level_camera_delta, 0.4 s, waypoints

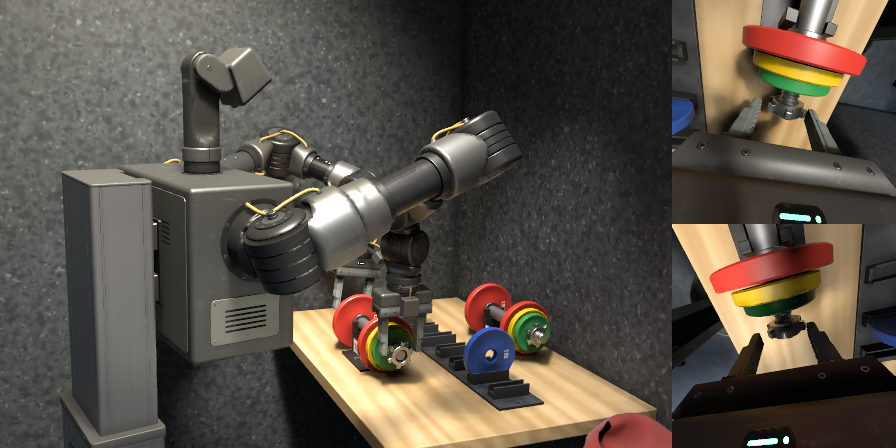R 138 500 1364, -1 100 4, 94 -1 34, 62. L 45 504 1653, -12 99 -9, -93 -14 -34, 61. Base. Camera 1436, 0 18 98, 100 -2 0

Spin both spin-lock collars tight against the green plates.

R496544501499499501497 L501511503 B500500500
